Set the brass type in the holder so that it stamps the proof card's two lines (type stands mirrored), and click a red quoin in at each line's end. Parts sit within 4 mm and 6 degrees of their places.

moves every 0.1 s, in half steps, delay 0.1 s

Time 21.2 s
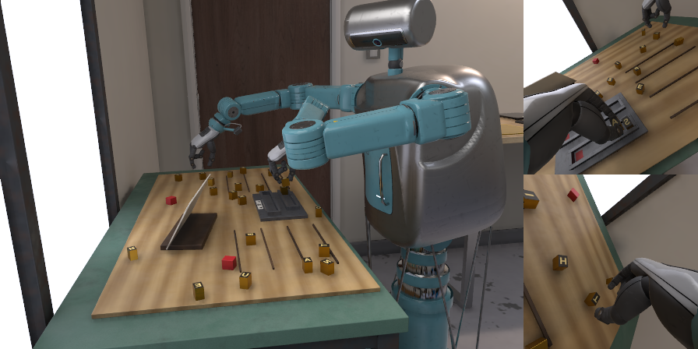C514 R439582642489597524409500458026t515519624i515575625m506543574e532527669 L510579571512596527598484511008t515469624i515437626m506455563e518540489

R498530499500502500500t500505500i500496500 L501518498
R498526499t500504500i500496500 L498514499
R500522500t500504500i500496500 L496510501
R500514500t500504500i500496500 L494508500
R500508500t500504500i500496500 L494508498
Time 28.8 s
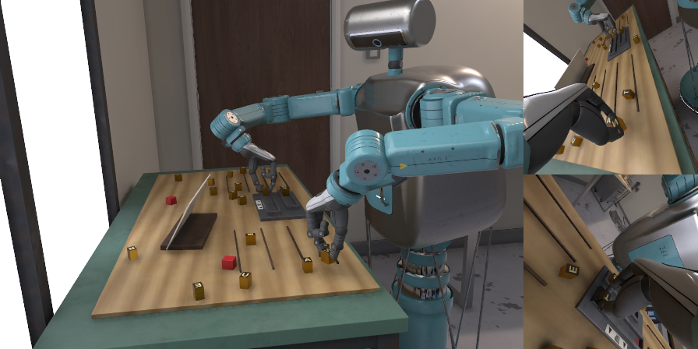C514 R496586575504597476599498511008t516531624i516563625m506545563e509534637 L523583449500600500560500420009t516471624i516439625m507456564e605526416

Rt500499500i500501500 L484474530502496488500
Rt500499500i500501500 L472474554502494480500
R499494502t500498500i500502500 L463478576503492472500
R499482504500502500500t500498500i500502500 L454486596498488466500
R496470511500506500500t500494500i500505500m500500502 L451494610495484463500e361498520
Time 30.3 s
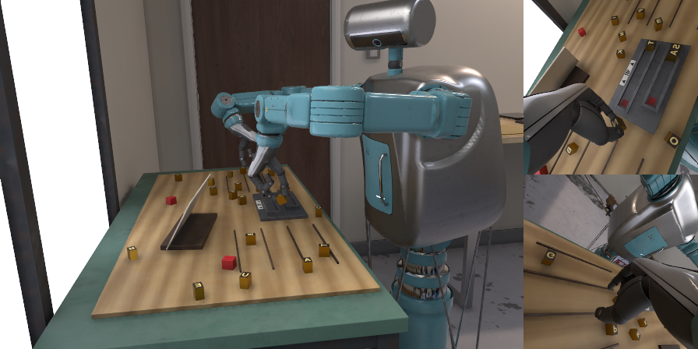C514 R485577621495599489588499452027t515518624i515576626m506544574e525528663 L504577526547588491584453474009t516471624i516439625m507455563e528519451

R474500613510542495500e518496516 L515498627489462526500
R474502613510542495500 L522498625494462532500
R475510603508538494500 L529498612500466532500
R478518587508534496500 L528500595503472528500
R485518560506524496500 L523506566503480522500e497522575
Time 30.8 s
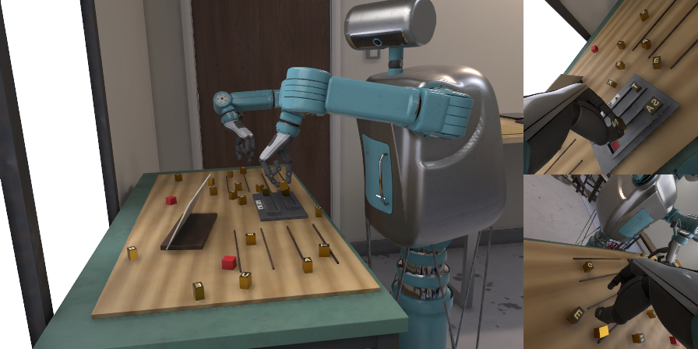C514 R478579651499600497563499423027t515518624i515576626m506544574e529528667 L508577558525597497597475506009t516471624i516439625m507455562e519512486

R491514535503514497500 L516510541504488514500e496540545
R494508517503506499500 L508508520504494508500e496534518
R496504507 L503502509e498524508
R499502504502500501500 L501500503e498514499
R500500500 Le500504500
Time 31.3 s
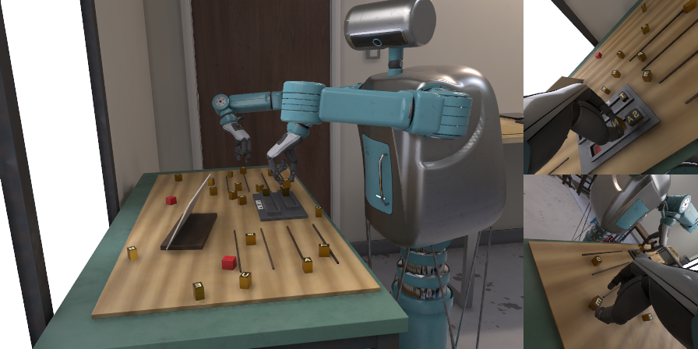C514 R476581658500600500555500417027t515518624i515576626m506544574e527529665 L511579567516599500598484514009t516471624i516439625m507455562e518518498

hold
L500500500
hold
hold
hold
R498512499t500503500i500497500 L500508500500502500500
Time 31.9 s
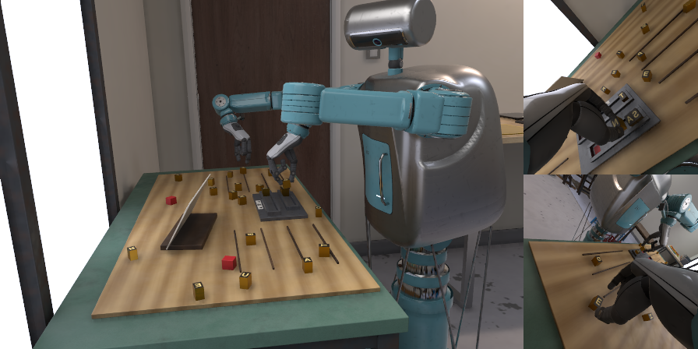C514 R476581658500600500555500417027t515518624i515576626m506544574e527529665 L510579567516599500598484514009t516471624i516439625m507455562e518519498

R498524499t500505500i500495500 L500516500500506500500e497522495
R499530497t500505500i500495500 L500518500e496530492
R499528497t500505500i500495500 L498514499e497526495
R501522498t500504500i500495500 L496510499
R500514500t500504500i500494500 L496510501
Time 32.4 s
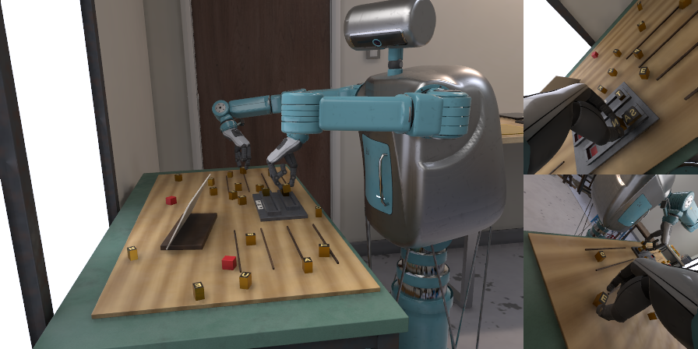C514 R475587658500600500555500417018t515524624i516570626m506544574e526531664 L510582567516599500598484511009t516471624i516439625m507455562e517523497

R500508500t500504500i500494500 L496508501
R500502500t500505500i500494500 L496506501501502503500
Rt500505500i500494500 L500506500499500508500
Rt500500499i500498500 L504506501498500514500e501514511
Rt500504499i500494498 L505508504498500518500
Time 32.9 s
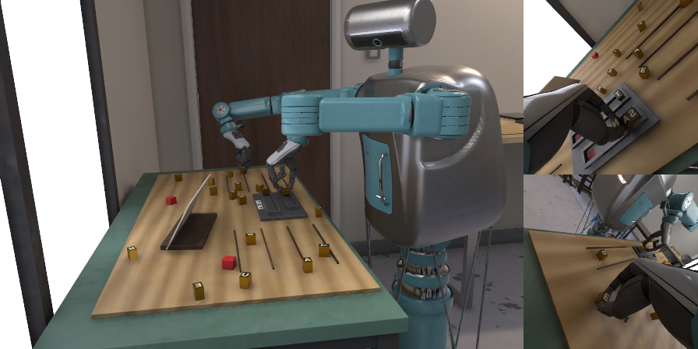C514 R476589658500600500555500417010t515528625i515563626m506544574e526532664 L510584567511599499599490511009t516471624i516439625m507455562e517526498

Rt501509497i502490496m500500497 L507508504498500518500e501520515
R500492500t501513497i502488496 L505506504499500515500e502520513
R500484500i502490497m500500497 L503506503499500508500
R500476500t501513497m500500497 L501504503e501512503
R500472500i501489497m500500497
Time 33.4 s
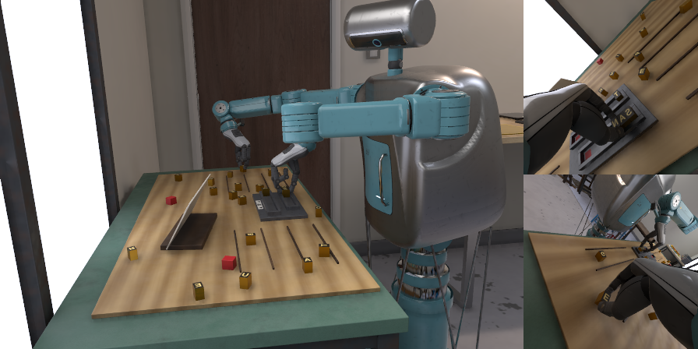C514 R476586658500600500555500417009t515529624i516561625m506544570e527531664 L510586568500600498599500511009t516471624i516439625m507455562e518530500

R500480500m500500497
R500492500
Rt501511497i502488496m500500497
hold
Lt501491498i501508498
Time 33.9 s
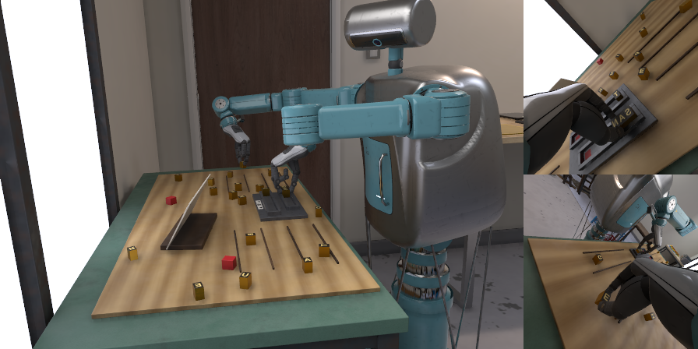C514 R476583658500600500555500417009t515530624i515561626m507544566e527530664 L510586568500600498599500511009t516471624i516439625m507455562e518530500

Rm500500497 Lt500497499i500503499
Lt500501500i500499500
Lt500501500i500499500
Lt500502500i500498500
Lt500502500i500498500
Lt500505500i500493500m500500502
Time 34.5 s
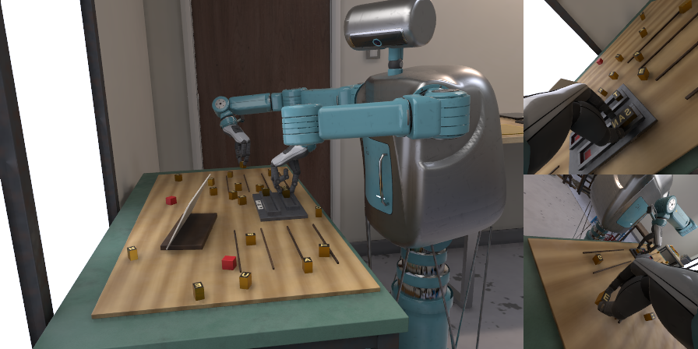C514 R476583658500600500555500417009t515529624i515561625m507544563e527530664 L510586568500600499599500511013t515474625i516437625m507455562e518530501

Lt500510500i500488500
Lt500507500m500502507
Lm500502508
Lm500501507
Lm500499505
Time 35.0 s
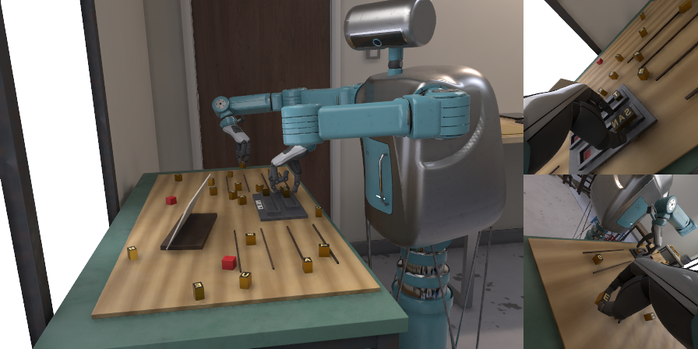C514 R476583658500600500555500417009t515529624i515561625m507544563e527530664 L510586568500600498599500511026t515482624i516425625m507457570e518530501

hold
L500498500
L500494500
L497484501500502500500
L494472506500508500500
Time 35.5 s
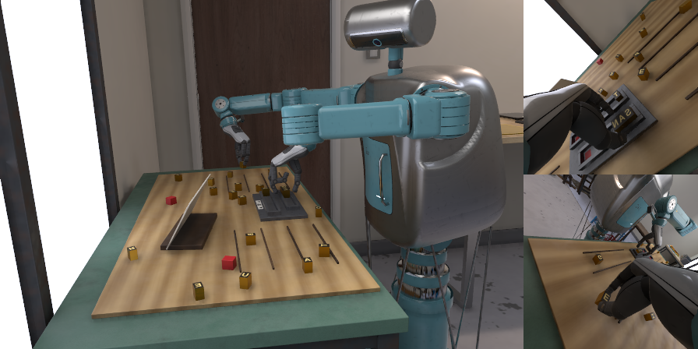C514 R476583658500600500555500417009t515529624i515561625m507544563e527530664 L510586568500600498599500511027t515482624i516425625m507456574e518530501

L487464519500520500500
L477464532500534500500
L465474550502552501500
L455486561502564501500
L451494566503568499500e499496496
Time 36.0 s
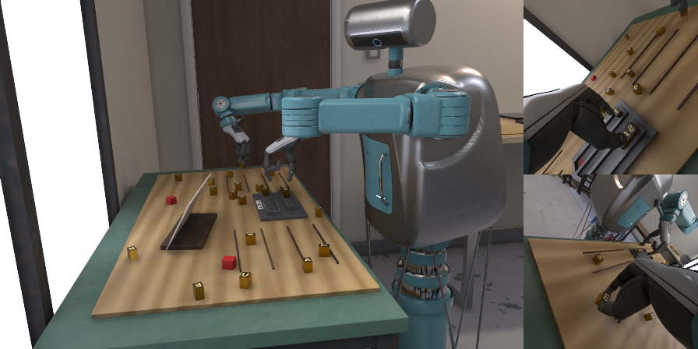C514 R476583658500600500555500417009t515529624i515561625m507544563e527530664 L505578575500600498599500486027t515482624i516425625m507456574e518525499

L451502566503568499500e501502504
L456510559502564501500
L462518551504556501500
L474518536504538501500
L484514522502522501500
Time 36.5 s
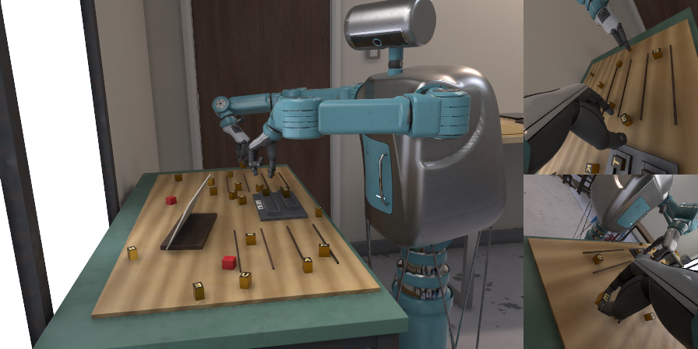C514 R476583658500600500555500417009t515529624i515561625m507544563e527530664 L493579592500600500572500431027t515482624i516425625m507456574e518528502

L494508513500512500500
L498506508500506500500
hold
hold
hold
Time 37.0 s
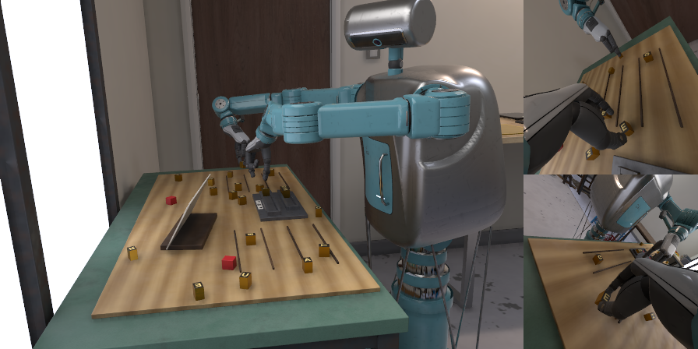C514 R476583658500600500555500417009t515529624i515561625m507544563e527530664 L491581594500600500567500425027t515482624i516425625m507456574e518529504

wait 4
L501500498
L501500498500502500500
hold
hold
L500514500t500497500i500503500
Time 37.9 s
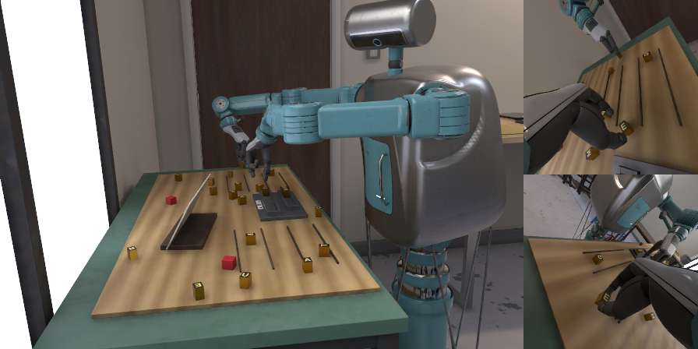C514 R476583658500600500555500417009t515529624i515561625m507544563e527530664 L491581594500600500566500425027t515482624i516425625m507456574e518530503

L500526500t500494500i500505500
L501530498e503536499
L501528498t500495500i500505500
L500524500t500496500i500505500
L498516499t500496500i500505500
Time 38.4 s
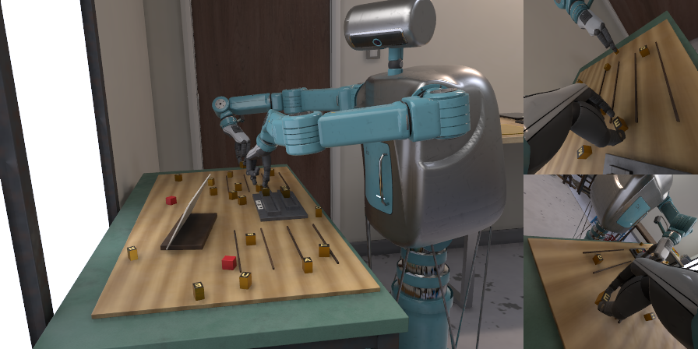C514 R476583658500600500555500417009t515529624i515561625m507544563e527530664 L491588594500600500566500425017t516475625i516432625m507456574e519536503

Lt500495500i500505500
Lt500495500i500505500
Lt500495500i500505500
Lt500499500i500501500
Lt500495498i500505498m500500499
Lt500491497i501509497m500500497
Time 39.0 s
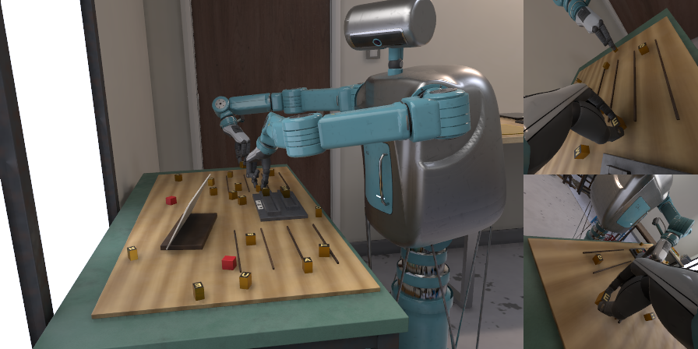C514 R476583658500600500555500417009t515529624i515561625m507544563e527530664 L491589594500600500566500425010t516471625i516436626m507456574e519536503

L500494500t501488496i502512496
L500484500i502511497m500500497
L500474500m500500497
L500470500m500500497
L500478500i501512496m500500497
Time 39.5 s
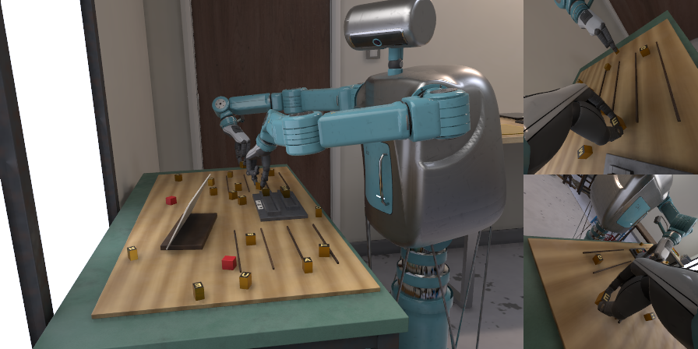C514 R476583658500600500555500417009t515529624i515561625m507544563e527530664 L491585594500600500566500425008t516469624i516437625m507456569e519534503

hold
L502500501501500498500m500500497
hold
Li502511497m500500497
L500498500
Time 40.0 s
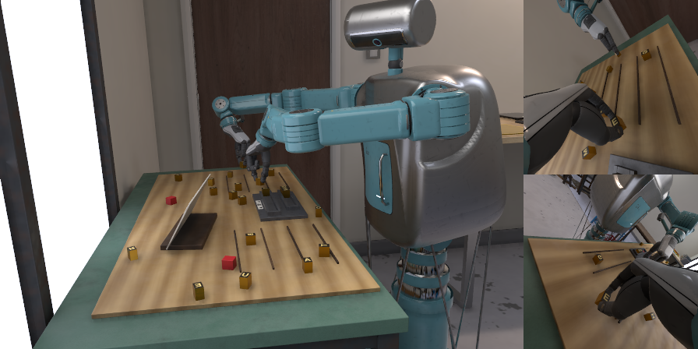C514 R476583658500600500555500417009t515529624i515561625m507544563e527530664 L491583594501600500566500425008t516470624i515438625m507456565e518534503

L502486494500510500500m500499498
L506474489500522500500
L513472481498538499500
L517476474497556497500
L519486466495570496500
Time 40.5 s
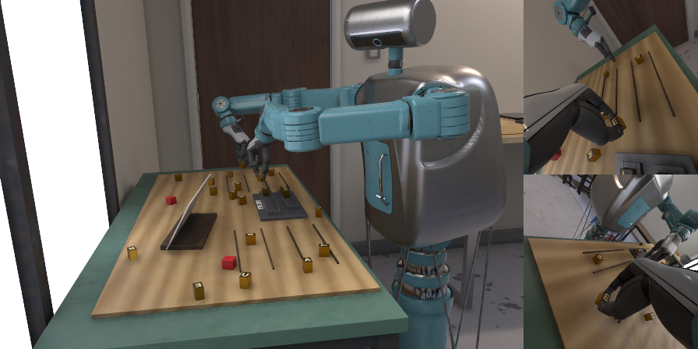C514 R476583658500600500555500417009t515529624i515561625m507544563e527530664 L493579591501600499549499413009t516470624i516438625m507455563e518532498

L523494461494580498500e497494476
L528498461494584498500e498492487
L526498460494584500500e498488499
L528500461494584500500e501494511
L528500461493584502500e502500520
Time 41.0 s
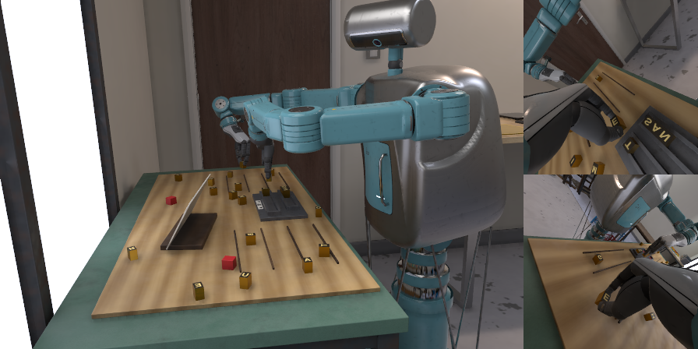C514 R476583658500600500555500417009t515529624i515561625m507544563e527530665 L499577581500600494486494401009t516470624i516438625m507455563e517531494

L529500461493586502500e503492524
L528502459493586502500e501484523
L528500459494584504500e500486521
L528500459494582504500e502494520
Rt500512496m500501500 L525500462494576504500e503494518
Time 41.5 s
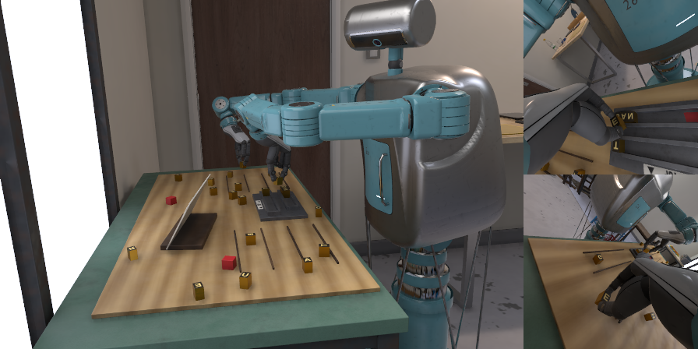C514 R476583658500600500555500417009t515529624i515561625m507544563e527530665 L506577571491599492421488440009t516470624i516438625m507455563e518529499

L521504469496566505500e503496511
L514508477497546503500e500500506
L509508486497528501500e501502503
L504506493499514502500
L503504497500508500500
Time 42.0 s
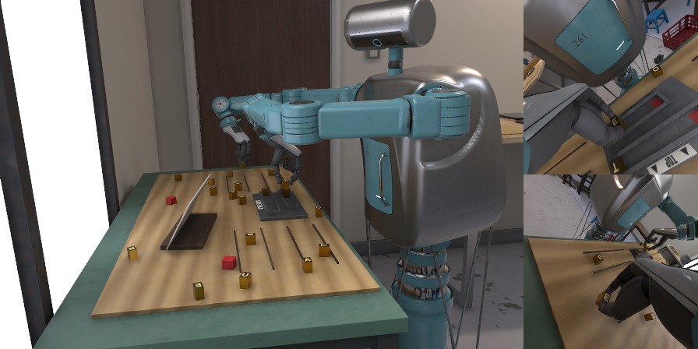C514 R476583658500600500555500417009t514529624i515561625m507545563e527530664 L511579564485599496402485486009t516470624i516438625m507455563e518529501

R500500500
hold
hold
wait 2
L500508500
L498514499502498501500
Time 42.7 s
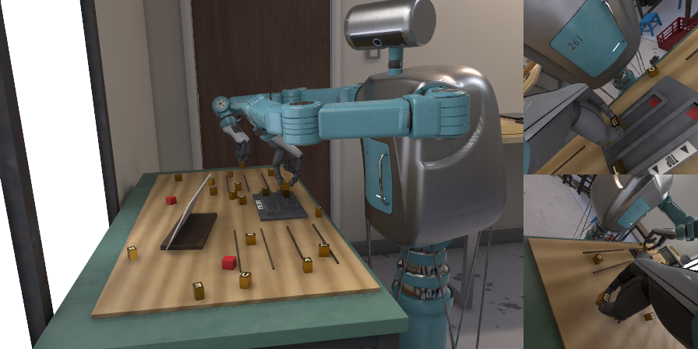C514 R476583658500600500555500417009t514529624i515561625m507545563e527530664 L511579563485599496402485490009t516470624i516438625m507455563e518529501

L498516499
L500514500
L504512501
L506508502
L506506502
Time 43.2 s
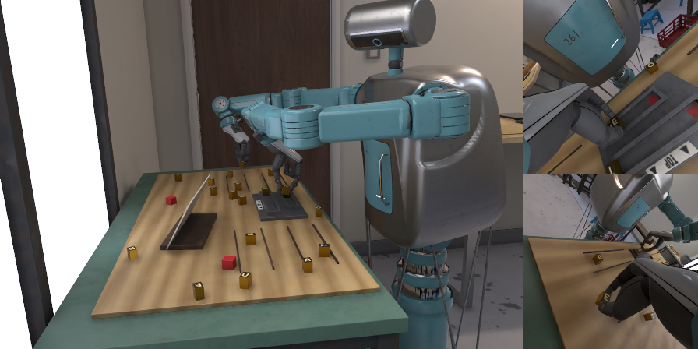C514 R476583658500600500555500417009t514529624i515561625m507545563e527530664 L511583563485599497402485489009t516470624i516438625m507455563e518532500

L504506501501500498500
L500506500501500492500
L496506501501500484500
Rt502512497 L493506502502500482500
L492508504501500484500
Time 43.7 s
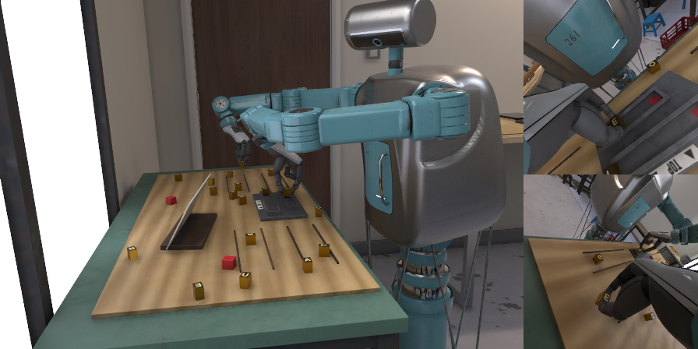C514 R476583658500600500555500417009t514529624i515561625m507545563e527530664 L512584564491600498401491489009t516469624i516438625m507455563e518534502

L495510503502500488500t500491498i502512496
L495512503501500492500
hold
hold
hold
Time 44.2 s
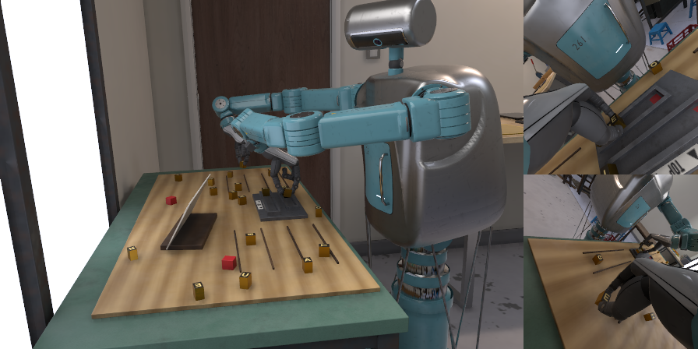C514 R476583658500600500555500417009t515529624i515561625m507545563e527530664 L511585564501600499401501489008t517468623i516436626m507455563e519536505

L497498501
L497490501501500503500
L499482497499500508500t499492498i502514496
L502474494499500516500e492470480
L504476495498500520500
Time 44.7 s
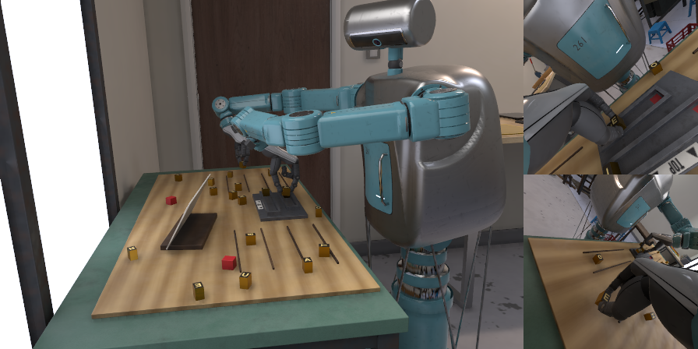C514 R475583658500600500555500417009t515529624i515561625m507545563e527530664 L511583564498600499401498489009t515470624i516438625m507455563e519535504

L504482495498500520500t501488497i501511497
L501488496
hold
L500498500500500500500
hold
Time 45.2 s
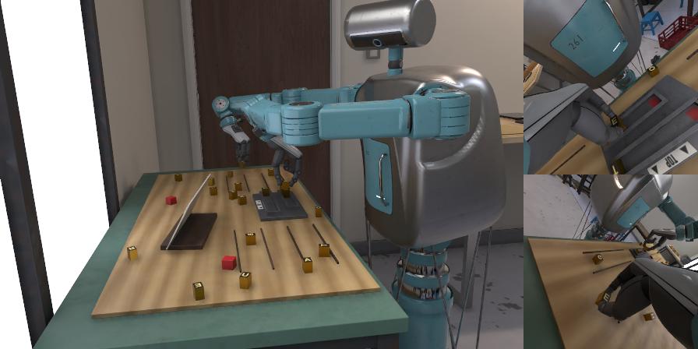C514 R476583658500600500555500417009t515529624i515561625m507545563e527530664 L511579563485599497402485489009t515470624i516438625m507455563e518529500

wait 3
L500506500500496500500
L500512500501492498500
L500516500
L500514500
L504512501
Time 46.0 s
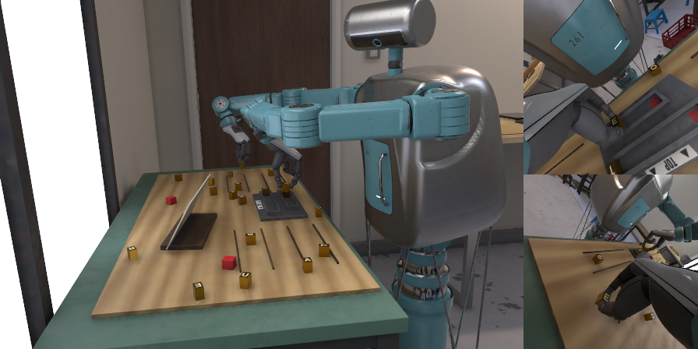C514 R476583658500600500555500417009t515529624i515561625m507545563e527530664 L511582563486599497402486485009t515470624i516438625m507455563e518531500

L506508502
L506506502t502489497i501511496
L504506501
L500506500502500492500
L496506501502500486500
